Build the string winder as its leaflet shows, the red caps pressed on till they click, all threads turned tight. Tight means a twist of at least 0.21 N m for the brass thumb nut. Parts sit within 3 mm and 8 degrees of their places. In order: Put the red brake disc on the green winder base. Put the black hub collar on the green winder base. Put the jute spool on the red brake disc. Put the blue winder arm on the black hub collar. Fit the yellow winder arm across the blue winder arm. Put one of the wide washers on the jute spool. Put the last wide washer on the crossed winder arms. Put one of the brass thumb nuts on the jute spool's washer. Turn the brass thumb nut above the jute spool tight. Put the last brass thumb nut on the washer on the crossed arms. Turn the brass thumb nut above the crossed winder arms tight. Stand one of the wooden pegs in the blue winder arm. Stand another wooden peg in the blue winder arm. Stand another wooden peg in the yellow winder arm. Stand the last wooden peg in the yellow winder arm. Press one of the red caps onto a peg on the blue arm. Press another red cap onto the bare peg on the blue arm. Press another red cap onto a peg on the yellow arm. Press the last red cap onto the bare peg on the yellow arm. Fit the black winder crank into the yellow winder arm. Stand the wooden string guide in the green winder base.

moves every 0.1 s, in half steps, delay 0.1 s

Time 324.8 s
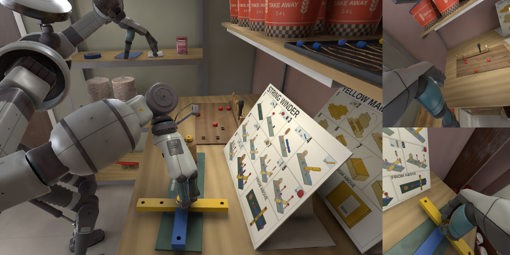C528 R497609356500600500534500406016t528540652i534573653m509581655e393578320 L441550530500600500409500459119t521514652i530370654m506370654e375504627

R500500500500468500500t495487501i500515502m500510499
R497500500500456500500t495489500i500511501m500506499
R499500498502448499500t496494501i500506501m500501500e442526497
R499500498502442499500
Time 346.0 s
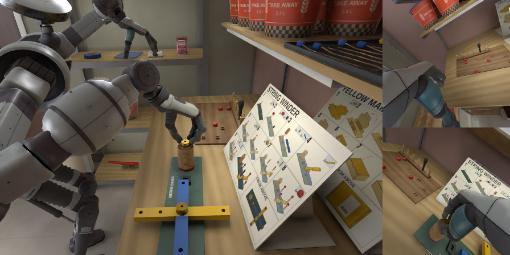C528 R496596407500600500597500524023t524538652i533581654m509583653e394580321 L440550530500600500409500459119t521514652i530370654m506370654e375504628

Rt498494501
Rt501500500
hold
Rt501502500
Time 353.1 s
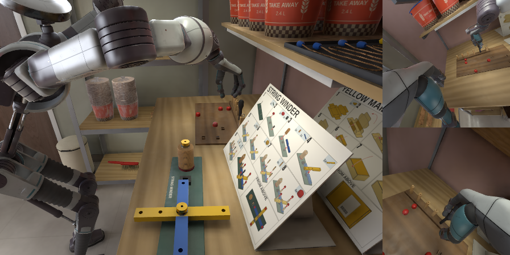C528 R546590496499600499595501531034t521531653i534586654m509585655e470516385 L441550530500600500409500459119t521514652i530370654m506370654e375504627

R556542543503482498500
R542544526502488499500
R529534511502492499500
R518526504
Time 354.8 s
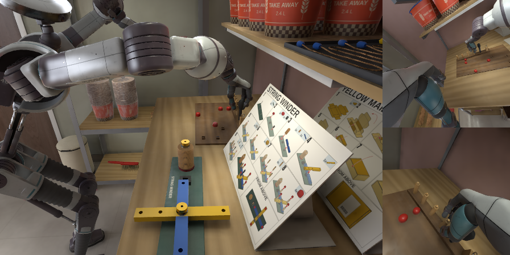C528 R557609504500600500591500540019t522540652i533580654m509578653e476524395 L441550530500600500409500459119t521514652i530370654m506370654e375504627

Rt500506499i500497500m500497500
Rt500498501i500499501m500501501
Rt499498501m500500501
Rt499499501i500498500m500498500
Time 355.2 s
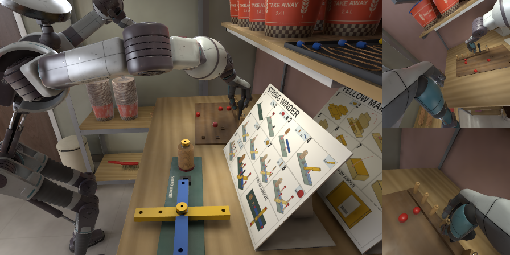C528 R557609504500600500591500540019t522539653i533580655m509578655e476524395 L441550530500600500409500459119t521514652i530370654m506370654e375504627

Rt500504500i500494500m500495500
Rt500505500m500495500
Rt500504500i500495500m500495500
Rt500504500i500494500m500495500
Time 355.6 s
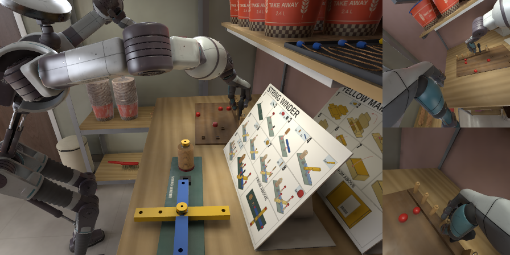C528 R557609504500600500591500540010t521543653i533574655m509573655e476524395 L441550530500600500409500459119t521514652i530370654m506370654e375504627

Rt500504500i500494500m500495500
Rt500499500i500494500m500500499
Rt500503499i500499499m500498499
Rt501508497i499498498m499496498
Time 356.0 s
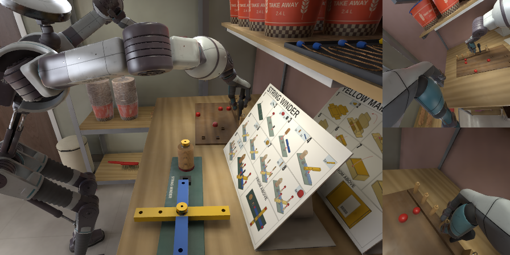C528 R557608504500600501591500540007t521542654i534569655m509571654e476524395 L441550530500600500409500459119t521514652i530370654m506370654e375504627

Rt501511497
Ri499497499
Rt501508498
Rt500507498m500496498
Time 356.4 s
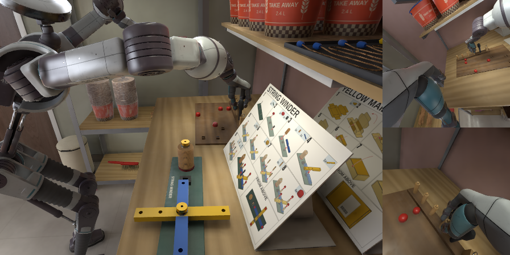C528 R557609504500600500591500540005t522545653i534571655m508571655e476524395 L441550530500600500409500459119t521514652i530370654m506370654e375504627

hold
R500498500
R500490500
R497480500
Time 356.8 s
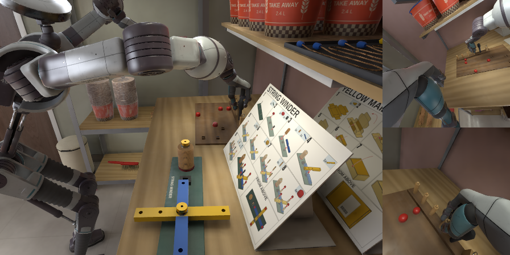C528 R557608504500600501591500540005t522545653i534571655m509571654e476524395 L441550530500600500409500459119t521514652i530370654m506370654e375504627

R492472499500498500500
R482468493
R463462485500496500500e483490465
R443456475500494500500e475490448
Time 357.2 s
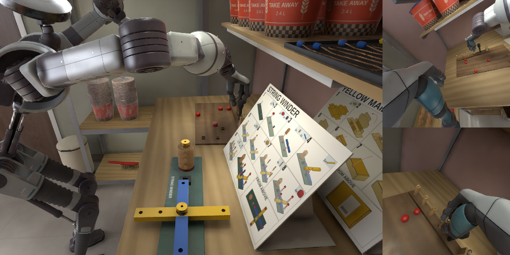C528 R553601503500600501591500542005t522545653i534571655m509571654e474521391 L441550530500600500409500459119t521514652i530370654m506370654e375504627

R426454459500492500500e463490425
R417452441500490500500t500509497i499495498m500495498e452492411
R416460421500490500500t500510497i499494498e442504398
R422468408500492503500t500511497m500494498e434518392
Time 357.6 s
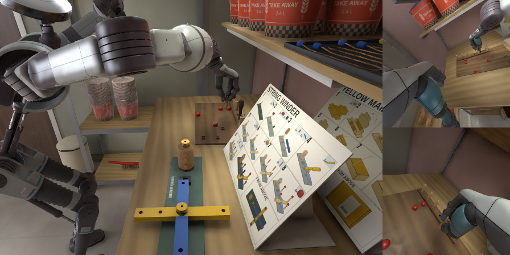C528 R536592491501600501588499548005t521545653i533570654m509571654e464520372 L441550530500600500409500459119t521514652i530370654m506370654e375504628

R434478397500494503500
R445486389500494503500
R456492383
R465496378500500503500
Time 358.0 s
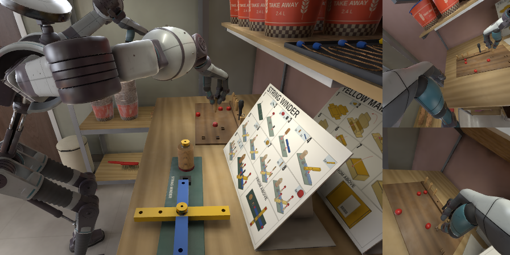C528 R524588468501600501586498551005t521545653i534570654m509571655e448529350 L441550530500600500409500459119t521514652i530370654m506370654e375504628

R472500375
R477500374498502501500
R481502373498504501500
R481504373498504504500
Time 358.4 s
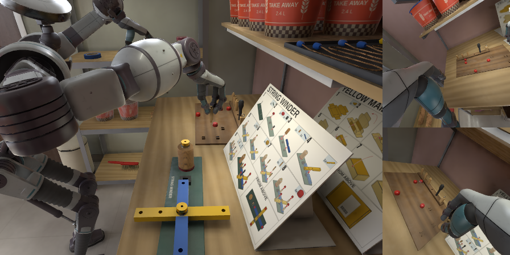C528 R519587441501600501587498549005t521545653i534570654m509571655e430545333 L441550530500600500409500459119t521514652i530370654m506370654e375504628

R483506372498504504500
R485506373498506501500e416582459
R484506374e416572466
R481506373498504501500e421572475
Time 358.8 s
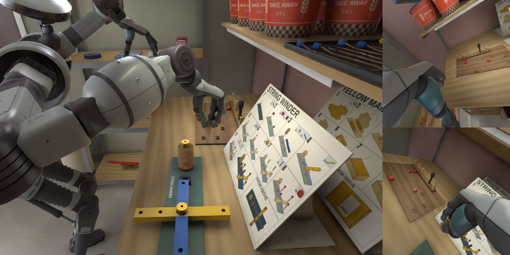C528 R516588415501600501588499547005t521545653i534570654m509571655e412562324 L441550530500600500409500459119t521514652i530370654m506370654e375504628

R478506373498504501500e423570481
R478506373498506501500
R475508373
R475506375498504501500
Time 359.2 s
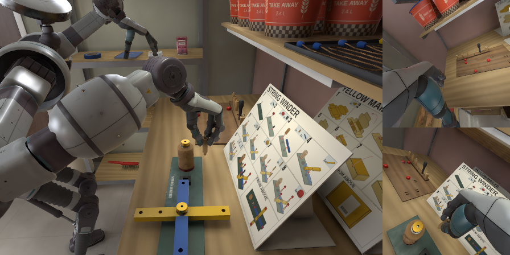C528 R511589388501600501590499544005t521545653i534570654m509571655e396577321 L441550530500600500409500459119t521514652i530370654m506370654e375504628

R474508374
R472508375498504501500
R472510375e450532501
R472514375e453526501
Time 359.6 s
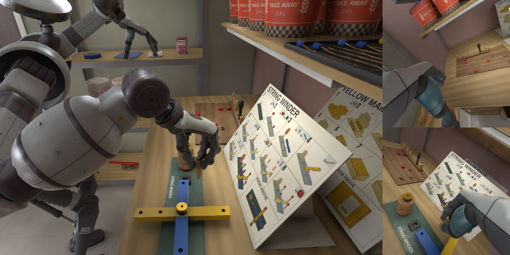C528 R505591362501600501591499542005t521545653i534570654m509571655e384587321 L441550530500600500409500459119t521514652i530370654m506370654e375504628

R471516376497502502500e461522502
R473518382e467520503
R477518394498502501500e474514502
R481518406
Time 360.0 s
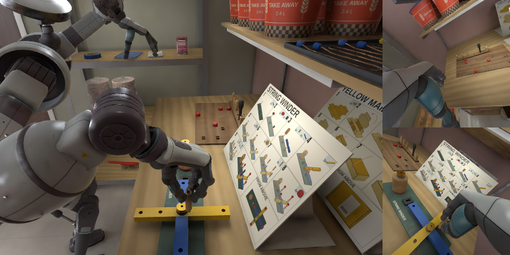C528 R499594337500600501591499541005t521545653i534570654m509571655e376592322 L441550530500600500409500459119t521514652i530370654m506370654e375504627

R486518425
R490514445
R494510462
R496508475
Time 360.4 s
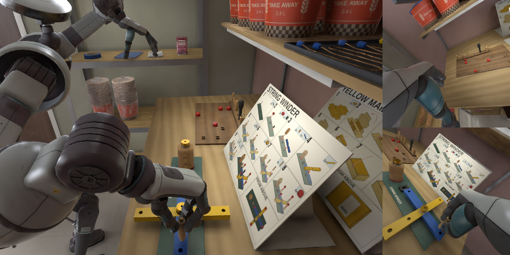C528 R497597324500600501591499541005t521545653i534570654m509571655e374593322 L441550530500600500409500459119t521514652i530370654m506370654e375504627

R499504488
hold
hold
hold
hold
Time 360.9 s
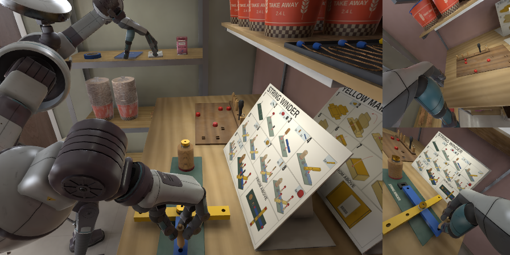C528 R497598323500600501591500541005t521545653i534570654m509571655e374593322 L441550530500600500409500459119t521514652i530370654m506370654e375504627

R499500498
R499502496
R499506496
R499508496
R500508497
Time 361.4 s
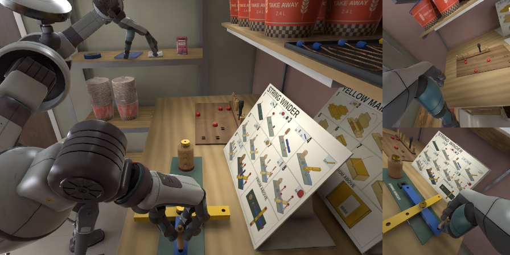C528 R497598322500600500591500541005t521545653i534570654m509571655e374593322 L441550530500600500409500459119t521514652i530370654m506370654e375504627

R500510500
R500510500
R500510500
R500508500
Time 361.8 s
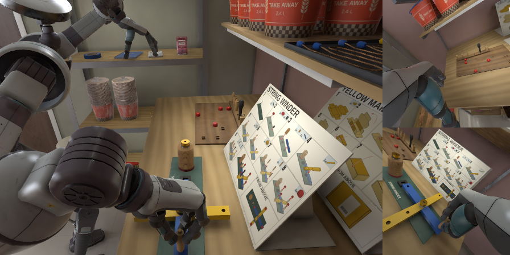C528 R497601322500600500591500541005t521545653i534570654m509571655e373594323 L441550530500600500409500459119t521514652i530370654m506370654e375504627

R500508500
R500506500
R500504500
hold
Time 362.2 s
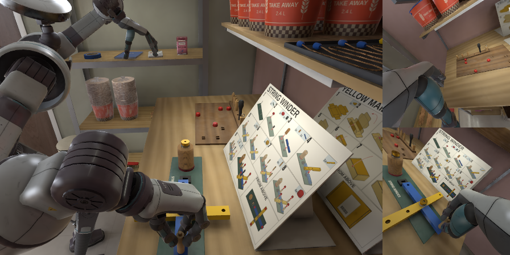C528 R497602322500600500591500541005t521545653i534570654m509571655e373595323 L441550530500600500409500459119t521514652i530370654m506370654e375504627

hold
Rt501508498i499496499m500495498
Rt500503499i500499499m500498499
Rt500499500i500501500m500501500
hold
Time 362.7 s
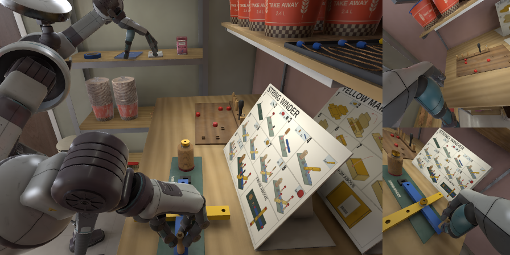C528 R497602322500600500591500541006t522544653i534570654m509571655e373595323 L441550530500600500409500459119t521514652i530370654m506370654e375504627

Rt500499500i500501500m500501500
Ri500501500m500501500
Rt500497500i500503500m500503500
Rt500493500i500508500m500508500
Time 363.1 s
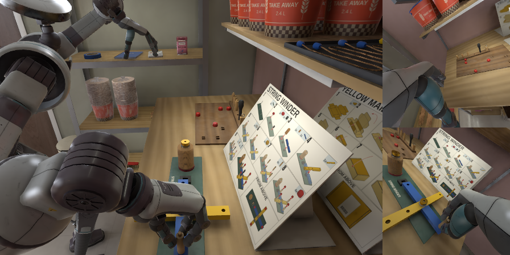C528 R497602322500600500591500541009t521543653i534572655m509573655e373595323 L441550530500600500409500459119t521514652i530370654m506370654e375504627

Rt500492500i500508500m500509500
Rt500495500m500506500
Rm500502500
hold
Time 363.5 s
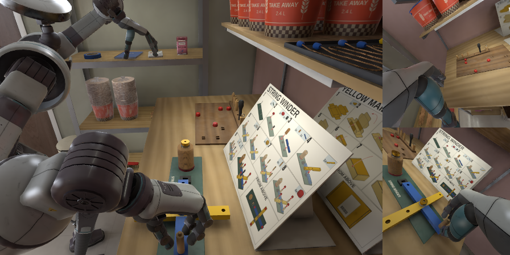C528 R497602322500600500591500541025t521535653i534580655m509581655e373595323 L441550530500600500409500459119t521514652i530370654m506370654e375504627

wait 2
R500498500
R500490500
R500480500
R500466500
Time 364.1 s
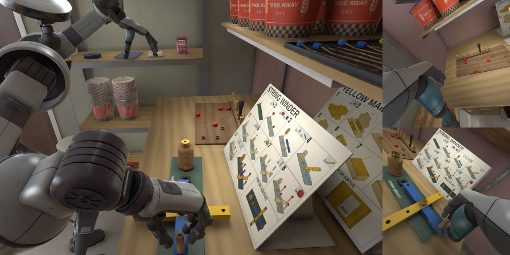C528 R496600322500600500591500541025t521535653i534580655m509581655e374594322 L441550530500600500409500459119t521514652i530370654m506370654e375504627

R500456503
R503462520
R509472541
R514476567e509486495
